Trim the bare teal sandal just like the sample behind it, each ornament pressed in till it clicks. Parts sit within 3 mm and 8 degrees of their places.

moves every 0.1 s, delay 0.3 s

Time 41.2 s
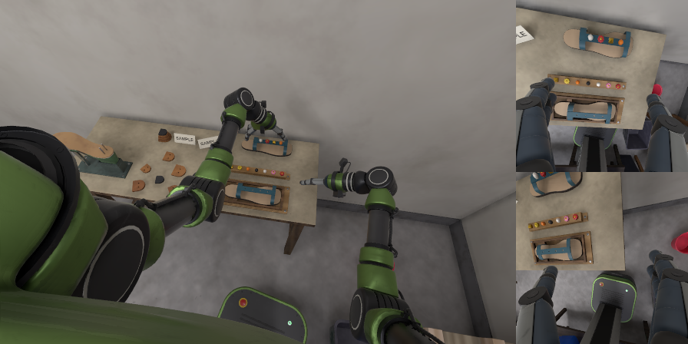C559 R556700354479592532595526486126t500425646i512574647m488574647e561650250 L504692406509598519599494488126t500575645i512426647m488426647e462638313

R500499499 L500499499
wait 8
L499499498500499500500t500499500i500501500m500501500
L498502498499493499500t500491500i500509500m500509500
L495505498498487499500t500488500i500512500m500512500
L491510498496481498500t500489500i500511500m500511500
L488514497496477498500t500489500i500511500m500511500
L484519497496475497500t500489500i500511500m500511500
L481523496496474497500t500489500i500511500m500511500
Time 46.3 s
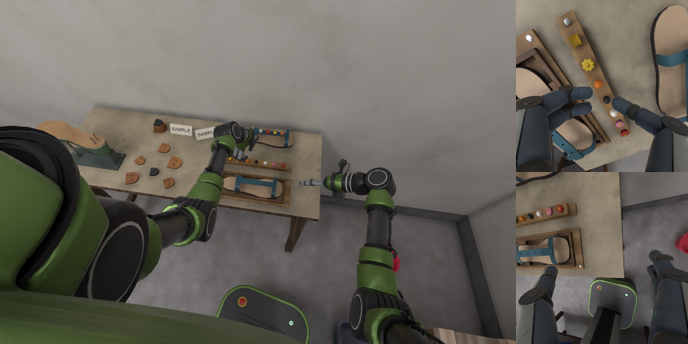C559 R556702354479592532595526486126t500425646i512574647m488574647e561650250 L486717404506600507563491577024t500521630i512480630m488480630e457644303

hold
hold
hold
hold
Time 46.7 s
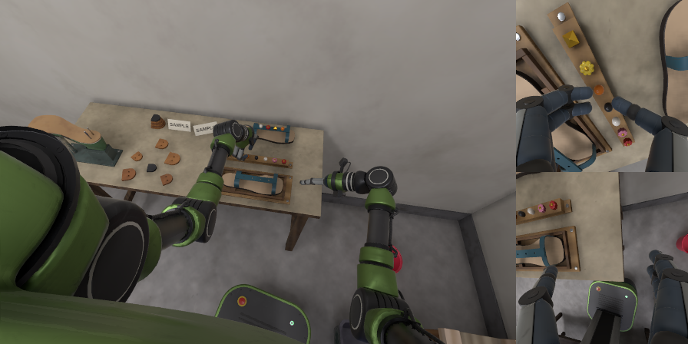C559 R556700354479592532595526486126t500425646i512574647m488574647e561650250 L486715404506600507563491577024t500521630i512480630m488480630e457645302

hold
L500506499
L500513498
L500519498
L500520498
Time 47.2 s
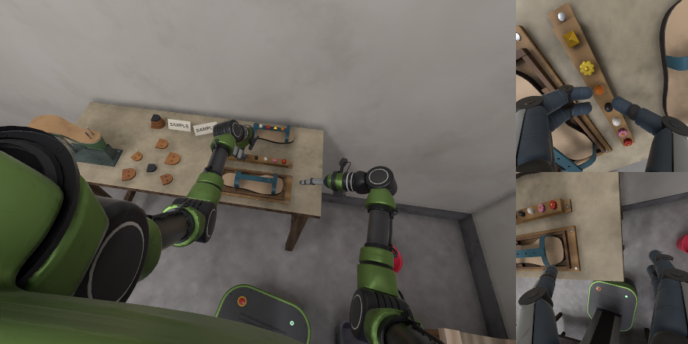C559 R556700354479592532595526486126t500425646i512574647m488574647e561650250 L486716404506600507563491577024t500521630i512480630m488480630e457645302

L501515499
L500510499
hold
hold
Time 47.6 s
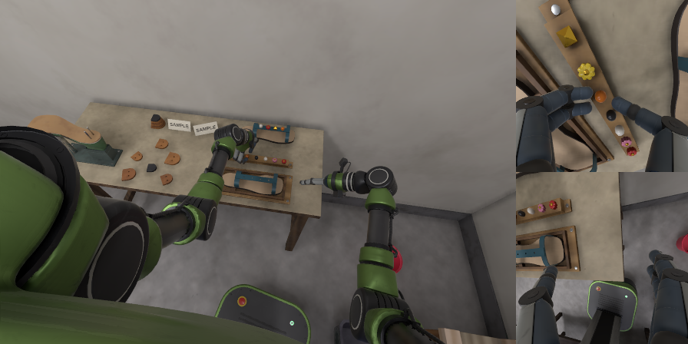C559 R556700354479592532595526486126t500425646i512574647m488574647e561650250 L486723403506600506563491577024t500521630i512480630m488480630e457644304

Li500500501
Lt500495500i500504501m500504501
hold
Lt500494500i500504501m500505501
Lt500495500i500505501m500505500
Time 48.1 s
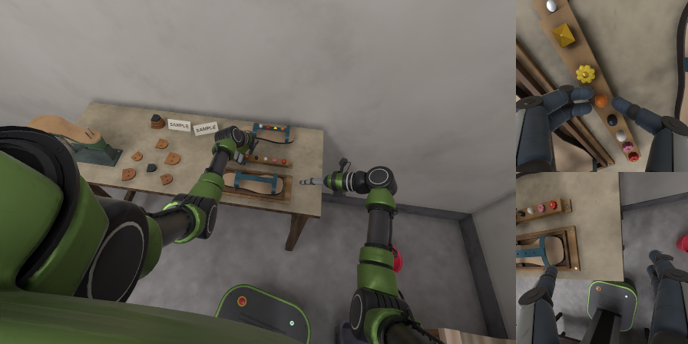C559 R556700354479592532595526486126t500425646i512574647m488574647e561650250 L486723404505600507563491577022t500520630i512481630m488481630e457644304

Lt500495500i500505500m500505500
Lt500494500i500505500m500505500
Lt500500499i500505500m500505500
Lt500498498i500501499m500501499
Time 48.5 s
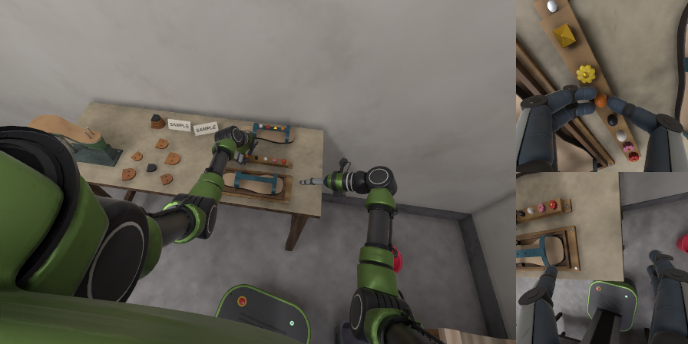C559 R556700354479592532595526486126t500425646i512574647m488574647e561650250 L486723404505600507563491577011t500514630i512486631m488486631e457644305

Lt500496497i500502498m500502498
hold
hold
hold
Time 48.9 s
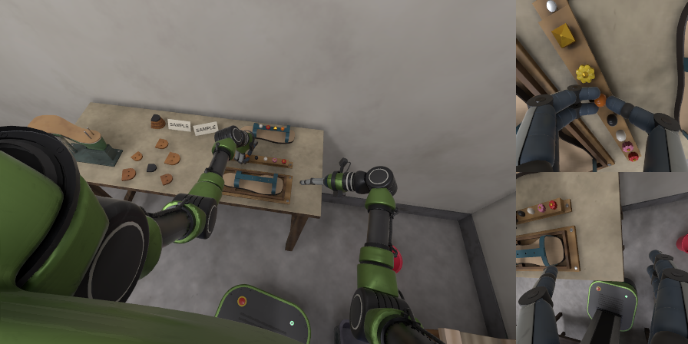C559 R556700354479592532595526486126t500425646i512574647m488574647e561650250 L486723404506600507563491577007t500513630i512489630m488489630e457644304

L500497499
L500493499
L500485499
L501477497
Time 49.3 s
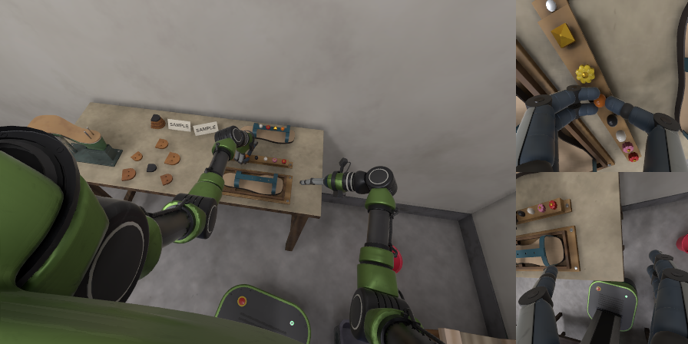C559 R556700354479592532595526486126t500425646i512574647m488574647e561650250 L486723403506600507563491577006t500512629i512489630m488488630e457644304

L505467492500500501500
L511461483
L520467468499500501500
L528478455499500501500
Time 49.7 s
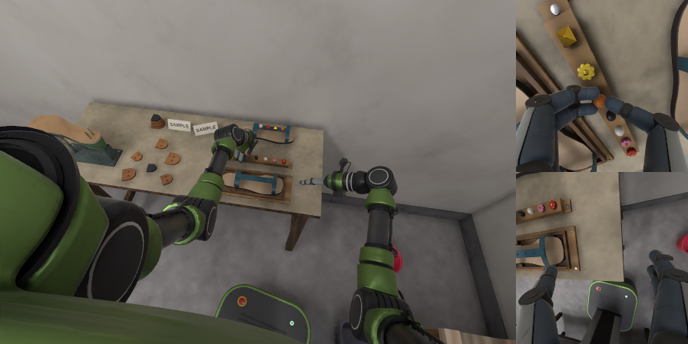C559 R556700354479592532595526486126t500425646i512574647m488574647e561650250 L486717403506600507563491577007t500512629i512488630m488488630e457645302

L535491445498500501500
L537497442498500502500
L536500444
L532501449498500501500
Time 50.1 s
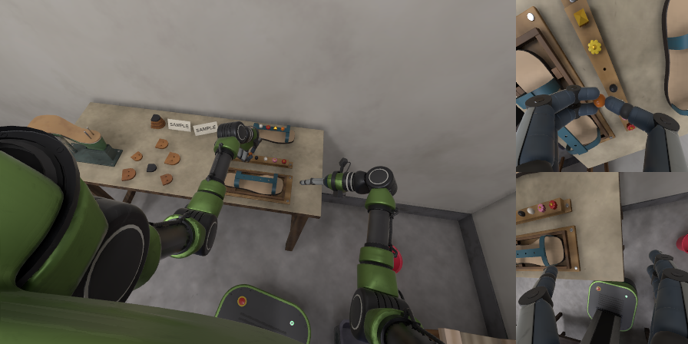C559 R556700354479592532595526486126t500425646i512574647m488574647e561650250 L494709391504600506563493577006t500512629i512488630m488488630e458649290

L526501460498500501500
L519501470
L511500482
hold
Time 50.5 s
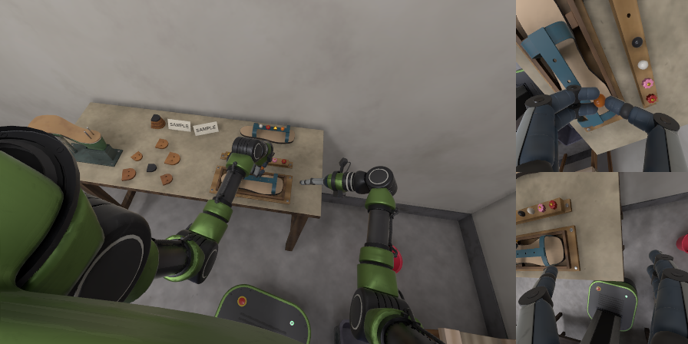C559 R556700354479592532595526486126t500425646i512574647m488574647e561650250 L505709374502600504563495577006t500512629i512488630m488488630e457652279

hold
hold
hold
L500502499
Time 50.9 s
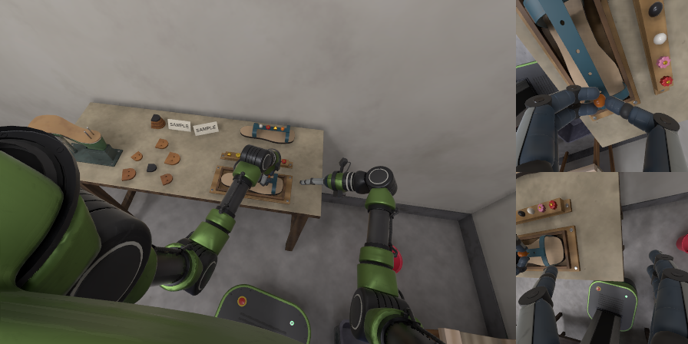C559 R556700354479592532595526486126t500425646i512574647m488574647e561650250 L508709370502600503563496577006t500512629i512488630m488488630e457653277

L501505499
L501506499
L501507500
L500506500
L500506499
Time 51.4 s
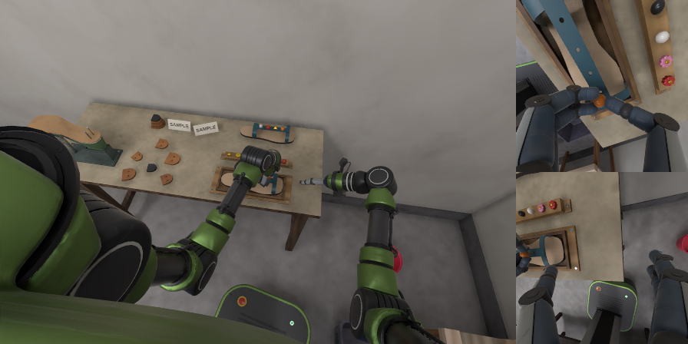C559 R556700354479592532595526486126t500425646i512574647m488574647e561650250 L508710370502600503563496577006t500512629i512488630m488488630e457653277

L499506499t500498499m500503499
L499505499
hold
hold
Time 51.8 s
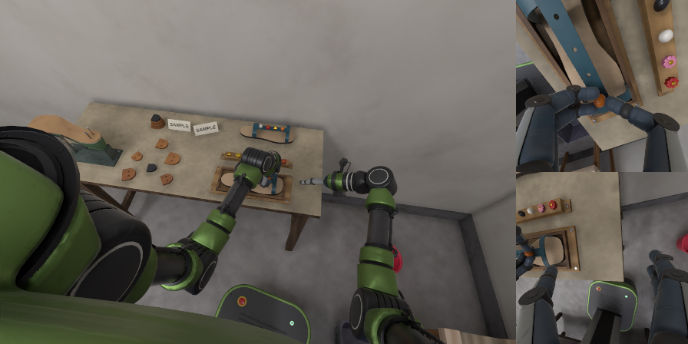C559 R556700354479592532595526486126t500425646i512574647m488574647e561650250 L508713370502600503563496577006t500512629i512488630m488488630e457652277

hold
L500499499m500502499
L500498499t500499500i500501500m500501500
L500497499t500501500i500499500m500499500
L500496499t500502500i500498500m500498500
L500494499t500504500i500496500m500496500
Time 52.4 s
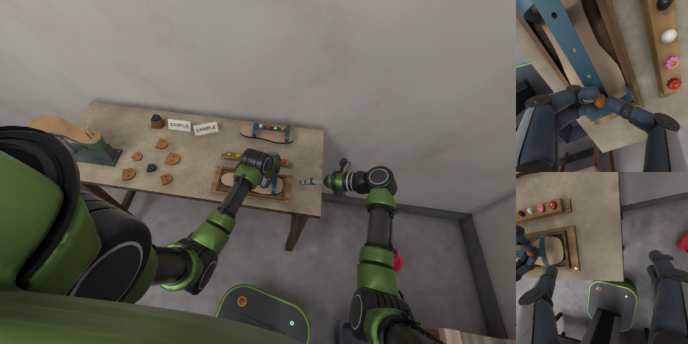C559 R556700354479592532595526486126t500425646i512574647m488574647e561650250 L508714370502600503563496577007t500512629i512488630m488488630e457652277

L500492499t500505500i500495500m500495500
L500490501t500506500i500494500m500494500
L500489504
L500491509
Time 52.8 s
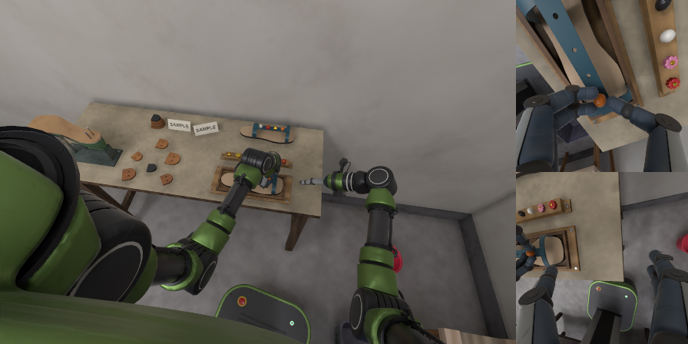C559 R556700354479592532595526486126t500425646i512574647m488574647e561650250 L508712370502600503563496577014t500516630i512485630m488485631e457653277

L500494514
L500498513
L500500508
L500503503
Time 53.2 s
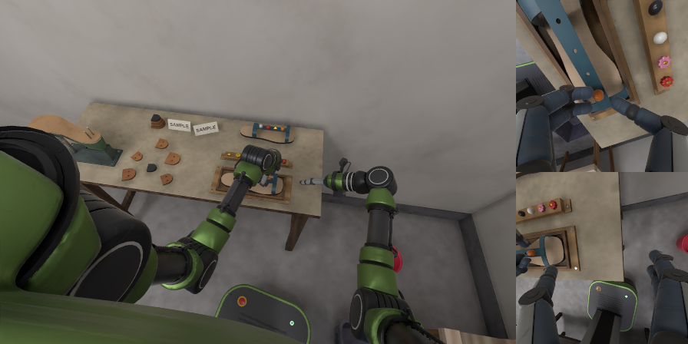C559 R556700354479592532595526486126t500425646i512574647m488574647e561650250 L508709372502600503563496577022t500520630i512481630m488481631e458652279

L500505500500500500500
L500508499
L500510499
L500511499
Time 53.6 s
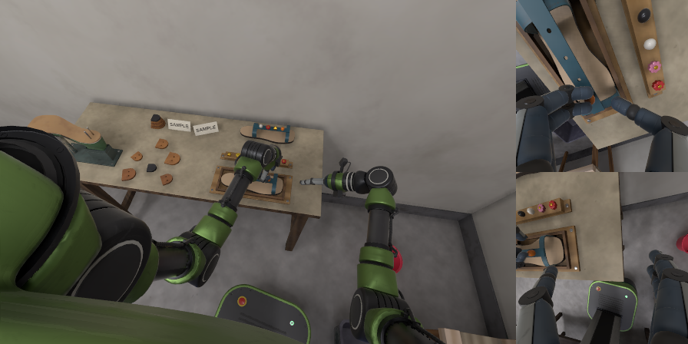C559 R556700354479592532595526486126t500425646i512574647m488574647e561650250 L508710375502600503563496577023t500520630i512480630m488480630e459652281

L499512499m500499503
L499511499
Lm500498506
Lm500498507
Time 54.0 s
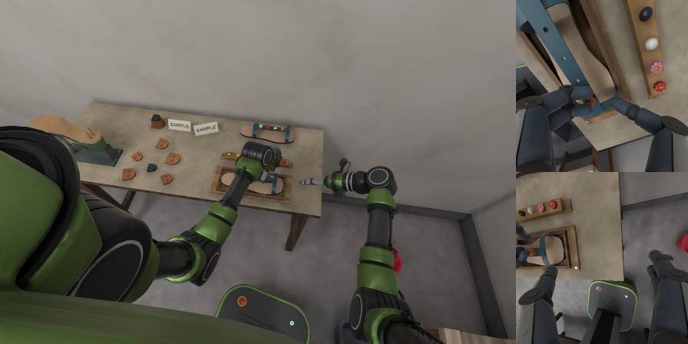C559 R556700354479592532595526486126t500425646i512574647m488574647e561650251 L509711375502600503563496577022t500520630i512480630m488482627e459652282

Lm500498508
Lm500497509
hold
L498504500m500497510
L496495501m500496510
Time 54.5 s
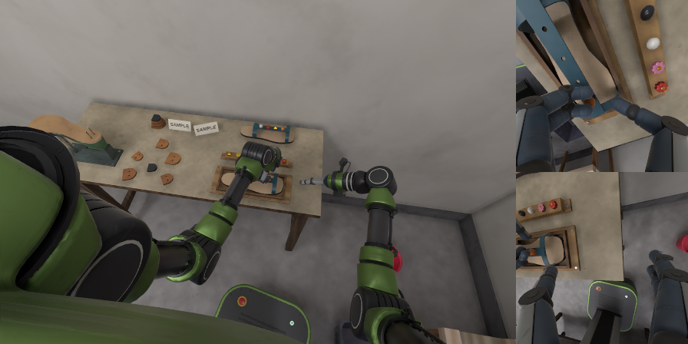C559 R556700355479592532595526486126t500425646i512574647m488574647e561650252 L509712376502600502563497577022t500520630i512480630m488481626e460651283

L488490508
L474491518
L460493528
L451495534502500499500m500500498
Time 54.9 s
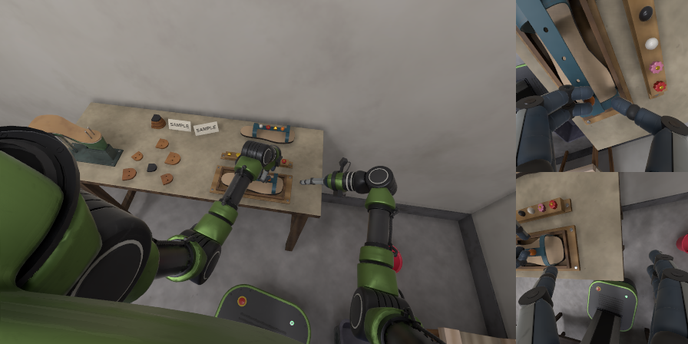C559 R556700355479592532595526486126t500425646i512574647m488574647e561650251 L508710376502600502563497577023t500520630i512480630m488481632e459651283

L447497537m500502495
L447500538502500499500m500502495
L448506538502500499500
L449514537m500501498
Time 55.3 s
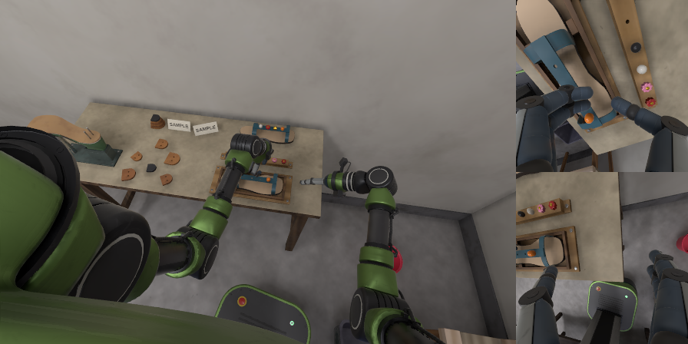C559 R556700354479592532595526486126t500425646i512574647m488574647e561650250 L496708384503600503563496577024t500520630i512480630m488479635e457650287

L452520535502500499500
L457522531
L464519525502500499500
L472515519
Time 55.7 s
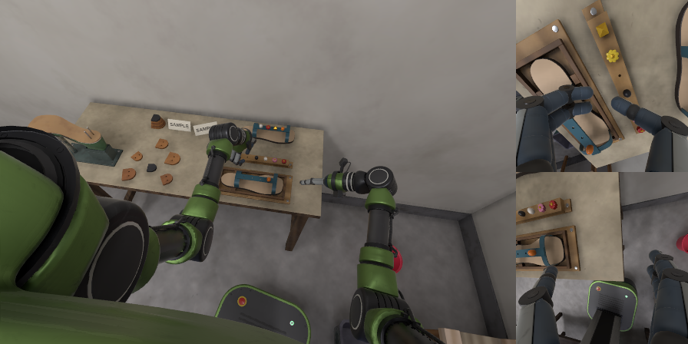C559 R556700354479592532595526486126t500425646i512574647m488574647e561650250 L479711397504600504563494577023t500520630i512480630m488481631e454648296

L482509512
L491504506
L496501501501500500500
hold
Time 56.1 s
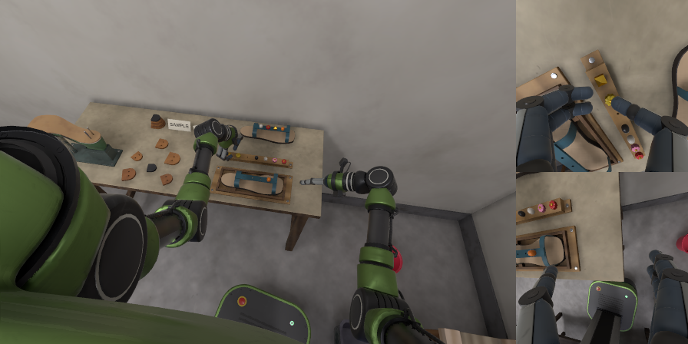C559 R556700354479592532595526486126t500425646i512574647m488574647e561650250 L468717405505600506563492577023t500520630i512480630m488481630e451644304

L500499499
hold
hold
hold
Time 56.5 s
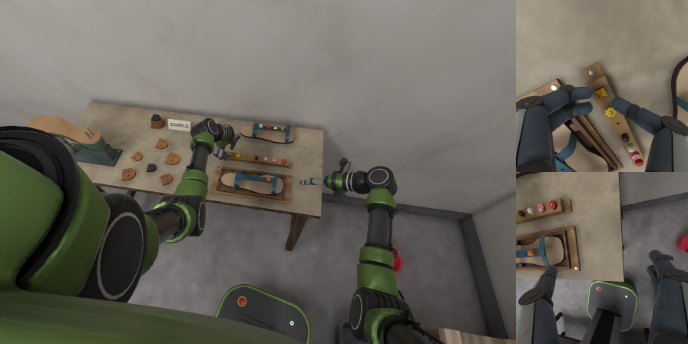C559 R556700354479592532595526486126t500425646i512574647m488574647e561650250 L466718406505600507563492577023t500520630i512480630m488481630e451644304

L501499499
hold
L501499499
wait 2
L500503500
L500507500
L500511499
L500511499
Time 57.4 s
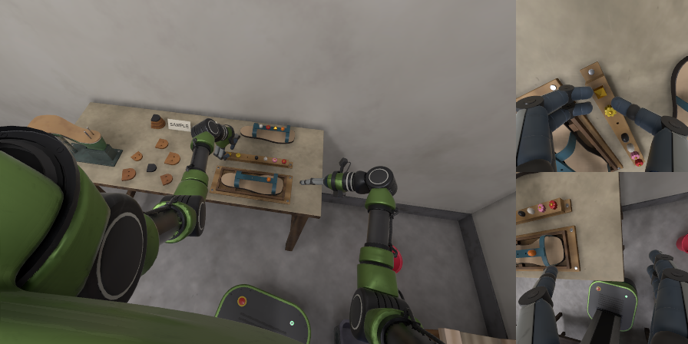C559 R556700354479592532595526486126t500425646i512574647m488574647e561650250 L466718406505600507563492577023t500520630i512480630m488481630e451644305

L500510498
L501507499
hold
hold
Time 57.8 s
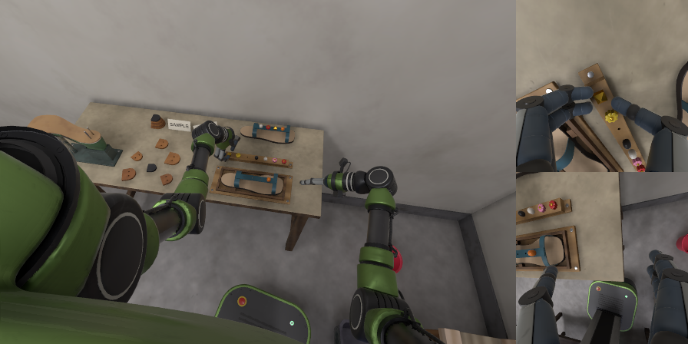C559 R556700354479592532595526486126t500425646i512574647m488574647e561650250 L466722407505600507563492577023t500520630i512480630m488481630e451643306

hold
L500500499t500496500i500504501m500504500
Lt500495500m500505500
Lt500495500i500504501
Lt500495500i500505500m500505500
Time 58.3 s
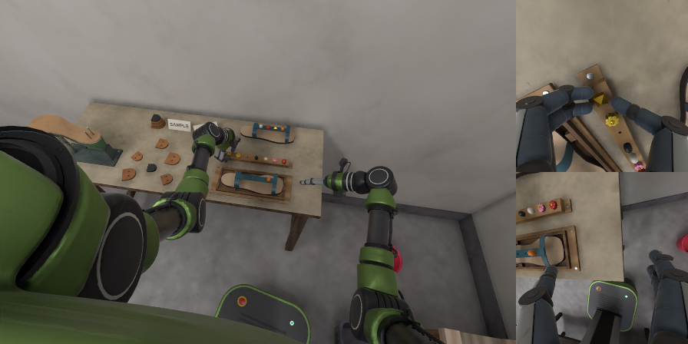C559 R556700354479592532595526486126t500425646i512574647m488574647e561650250 L466723407505600507563492577022t500520630i512481630m488481630e451643307

Lt500495500i500505500m500505500
Lt500500499i500505500m500505500
Lt500501499i500505500m500499500
Li500505500m500499500
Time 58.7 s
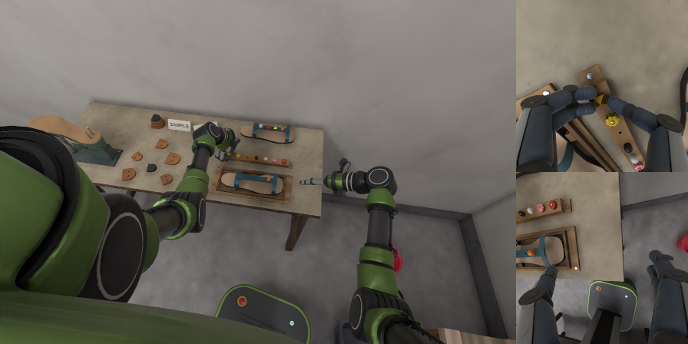C559 R556700354479592532595526486126t500425646i512574647m488574647e561650250 L466723407505600507563492577010t500514630i512487630m488487630e451643307

Li500505500m500499500
Li500505500
Li500500499m500501500
Lt500497498i500501498m500502499
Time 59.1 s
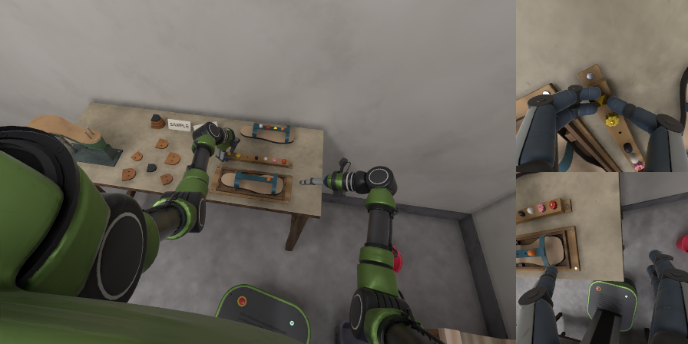C559 R556700354479592532595526486126t500425646i512574647m488574647e561650250 L466723407505600507563492577009t500515629i512491631m488487630e451643307

hold
Lt500497499i500501500
Lt500498500
Li500501500
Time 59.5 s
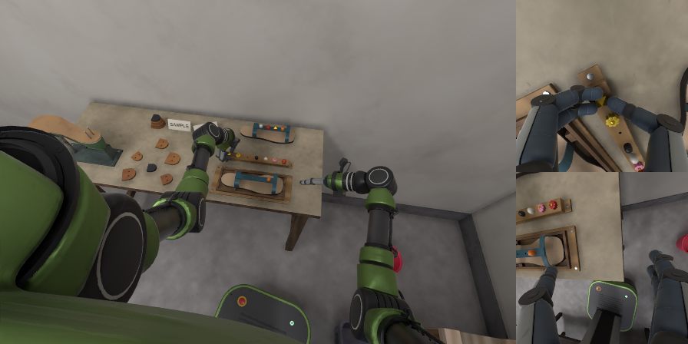C559 R556700354479592532595526486126t500425646i512574647m488574647e561650250 L466723407505600507563492577007t500515628i512492630m488488630e451643307

Lt500499500
hold
hold
L500496499
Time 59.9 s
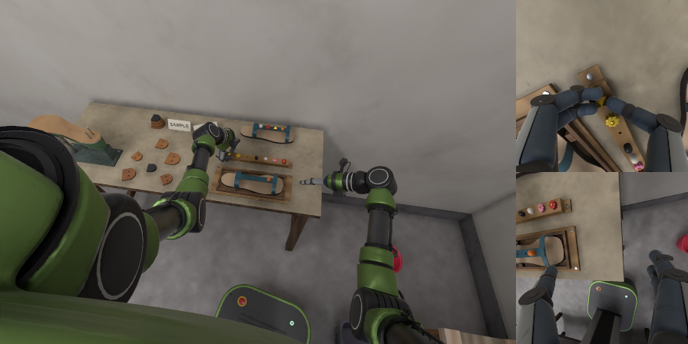C559 R556700354479592532595526486126t500425646i512574647m488574647e561650250 L466723407505600507563492577007t500514629i512492630m488488630e451643307

L500493499
L500486499
L500479498
L505468494500499500500
L511461487499498500500t500498499
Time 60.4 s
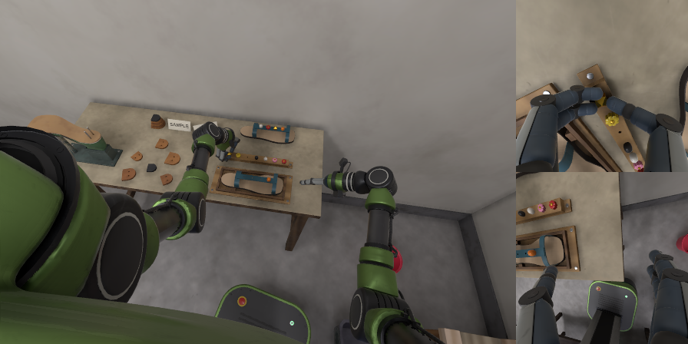C559 R556700354479592532595526486126t500425646i512574647m488574647e561650250 L466722407505600507563491577007t500515629i512492630m488487630e451643306

L523466475499497500500
L534477463499496501500i500502499
L542489454499496501500m500503499
L546496451498495501500t500497498
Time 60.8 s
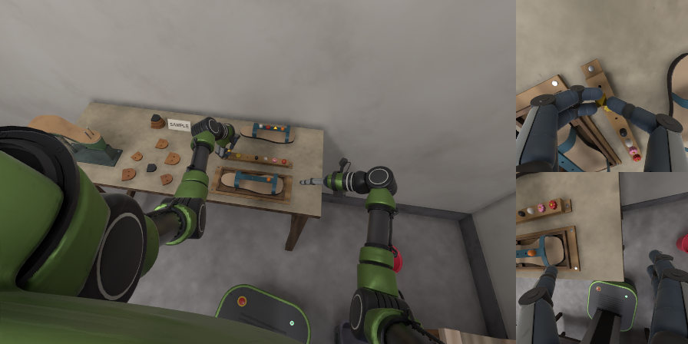C559 R556700354479592532595526486126t500425646i512574647m488574647e561650250 L469711403505600507562492578007t500514629i512492630m488487630e452646300

L547499450498495501500
L547501451498495501500t500497499
L543501453498495501500
L538501458499495501500
